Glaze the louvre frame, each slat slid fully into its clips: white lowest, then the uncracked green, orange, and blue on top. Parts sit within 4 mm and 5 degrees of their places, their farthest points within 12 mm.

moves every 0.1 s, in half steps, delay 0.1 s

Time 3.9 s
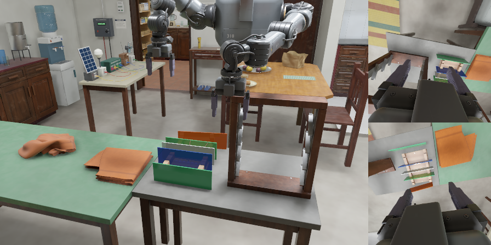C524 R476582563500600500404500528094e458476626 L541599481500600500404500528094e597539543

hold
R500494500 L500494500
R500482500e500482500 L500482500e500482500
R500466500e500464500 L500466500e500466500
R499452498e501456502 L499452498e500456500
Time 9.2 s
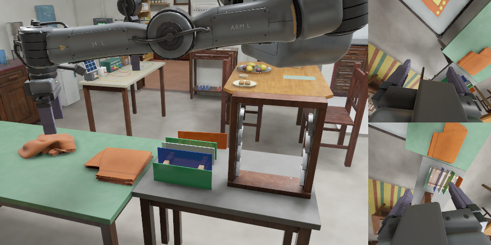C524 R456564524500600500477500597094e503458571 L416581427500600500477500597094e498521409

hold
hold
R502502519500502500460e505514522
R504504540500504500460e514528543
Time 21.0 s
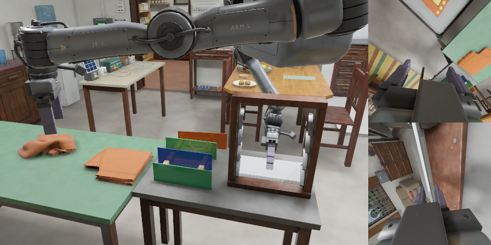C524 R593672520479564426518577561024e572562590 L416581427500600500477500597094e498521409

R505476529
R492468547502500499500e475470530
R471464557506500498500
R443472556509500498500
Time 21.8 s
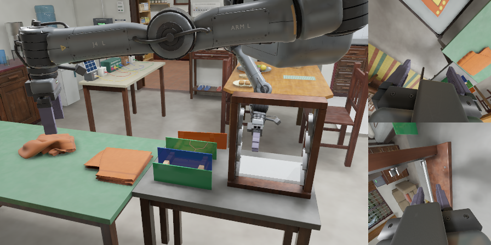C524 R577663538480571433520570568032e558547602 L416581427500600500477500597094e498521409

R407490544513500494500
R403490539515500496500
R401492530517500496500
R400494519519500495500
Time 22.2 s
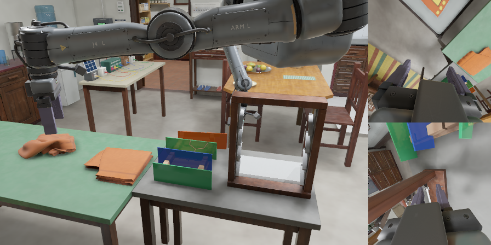C524 R556661547483579441523562576032e546536607 L416581427500600500477500597094e498521409

R400494506521500494500
R400494490524500491500
R403496475527500492500
R411498459527500492500
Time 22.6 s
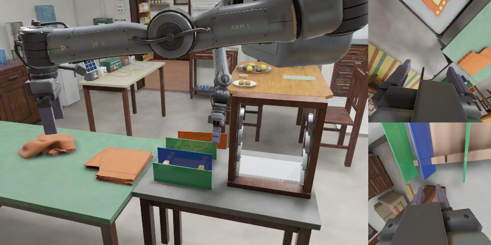C524 R534660548487588455525547584032e538528608 L416581427500600500477500597094e498521409

R419498447528500490500
R426498439528500490500
R429500434528500490500e464572465
R433504433527500492500
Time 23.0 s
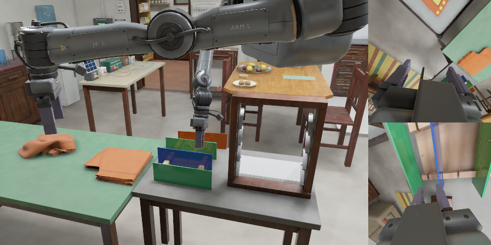C524 R515659537493596474528527592032e533535605 L416581427500600500477500597094e498521409

R436510436527500492500
R445520441524500491500
R452528449521500494500
R471534470513500494500
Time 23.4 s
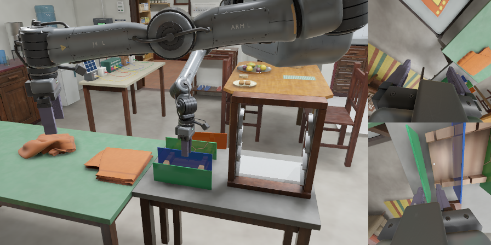C524 R500662521498600495529506596032e521559587 L416581427500600500477500597094e498521409

R489532486506498498500
R499518498
hold
hold
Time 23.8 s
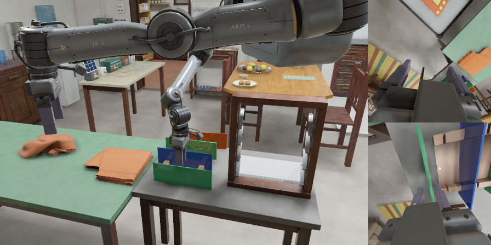C524 R497667519500600499528501596032e520563583 L416581427500600500477500597094e498521409

hold
R503516500
R500530500
R502538499
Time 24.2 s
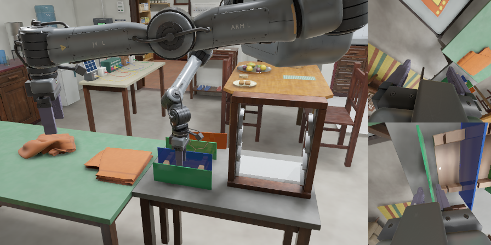C524 R497669519500600499528501596032e520563583 L416581427500600500477500597094e498521409

R500538500
R500534500
R500526500
R500514500
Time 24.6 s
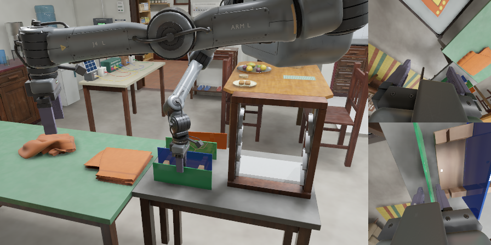C524 R497677518500600499528501596032e521566580 L416581427500600500477500597094e498521409

R500504500
hold
R501500502502502499468
R500500500
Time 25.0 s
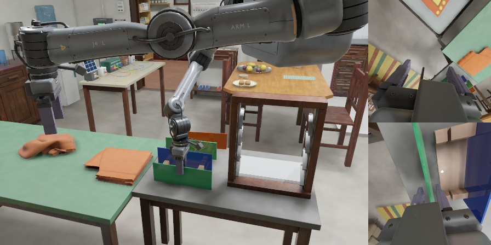C524 R497678519500600499528501596032e521567579 L416581427500600500477500597094e498521409

R499500498500500500500
hold
hold
hold
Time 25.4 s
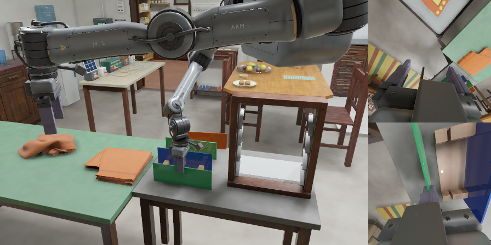C524 R497678518500600500529500596004e521567579 L416581427500600500477500597094e498521409

hold
hold
R500482500e492490509
R500460500
R497440500
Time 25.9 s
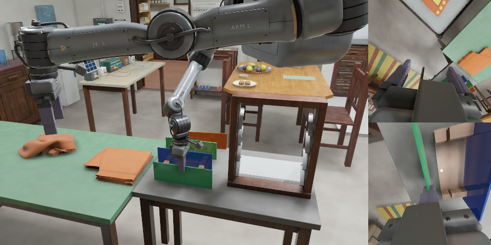C524 R497676518500600500529500596004e521567579 L416581427500600500477500597094e498521409

R498426501
R501420504
R504422512
R514428527498500501500
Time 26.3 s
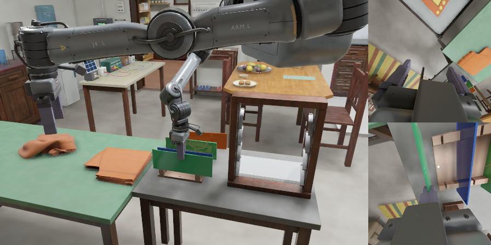C524 R497660519500600500529500596004e519561584 L416581427500600500477500597094e498521409

R527436543
R536450561497500500500
R542464572496500501500
R547476581494500502500
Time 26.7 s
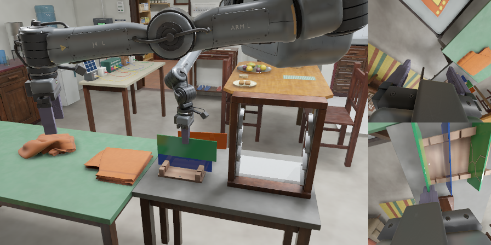C524 R504647530499600498529502596004e523549595 L416581427500600500477500597094e498521409

R552486584493500501500
R559492581491500502500
R569492573490500503500
R579490560485500504500
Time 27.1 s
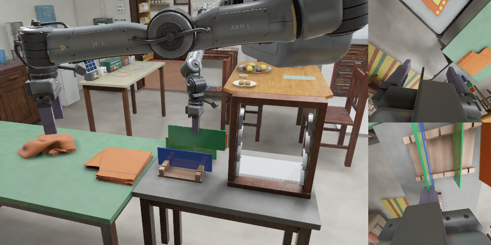C524 R516645548498600492529508595004e531525607 L416581427500600500477500597094e498521409

R587486545481500505500
R595484532479500506500
R599484521478500508500
R600482510475500507500
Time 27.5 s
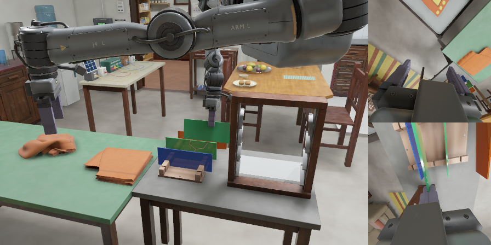C524 R535642557494597477528523593004e533508609 L416581427500600500477500597094e498521409

R601480501475500507500
R600480494475500507500
R600480487473500508500
R600480484473500508500
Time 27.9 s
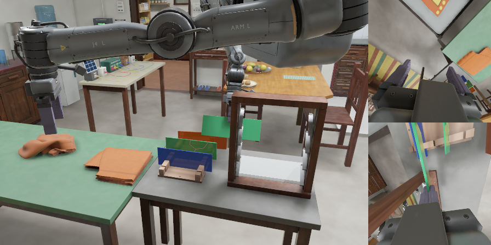C524 R557637557488590459526543587004e535509609 L416581427500600500477500597094e498521409

R600478481473500508500
R599478480473500508500
R598480478473500508500
R592484475475500507500
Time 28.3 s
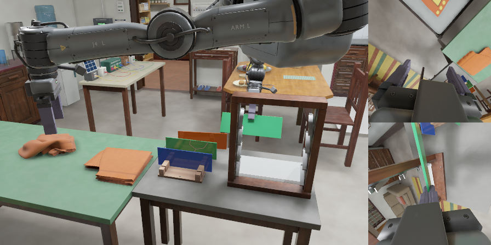C524 R579633553483579441522561576004e543520610 L416581427500600500477500597094e498521409

R587490471475498507500
R572502462478498505500e553564483
R555514456483500504500
R524520460490500503500
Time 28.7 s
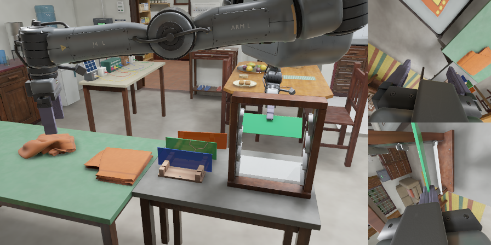C524 R597632546480567428519574564004e555534608 L416581427500600500477500597094e498521409

R506518472496500501500
R496510488
R498504497
hold
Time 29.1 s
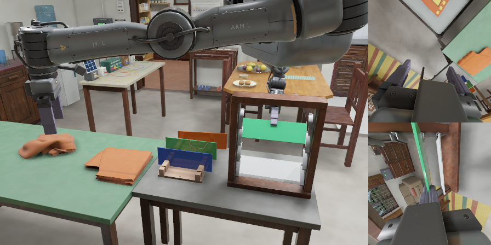C524 R599635541479564426518577562004e559540605 L416581427500600500477500597094e498521409

R500498500
R499500498
R497508493
R493514482
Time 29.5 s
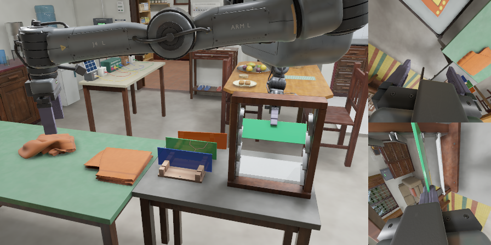C524 R599636540479564426518576562004e559540605 L416581427500600500477500597094e498521409

R494516479
R493514482498500501500
R495514484
R495516481
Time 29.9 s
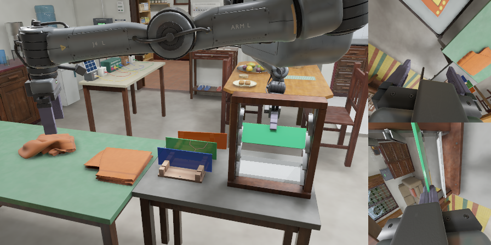C524 R597640536479564426518577562004e560543604 L416581427500600500477500597094e498521409

R492522473
R489528468
R488532463
R488532463
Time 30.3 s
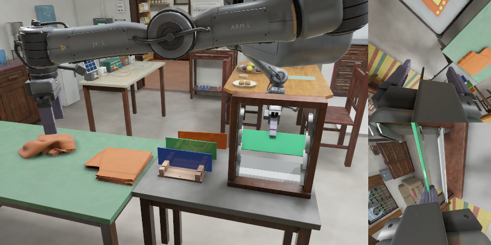C524 R596645530479564426518577561004e561547602 L416581427500600500477500597094e498521409

R488530466
R491526469
R492518478
R496512485
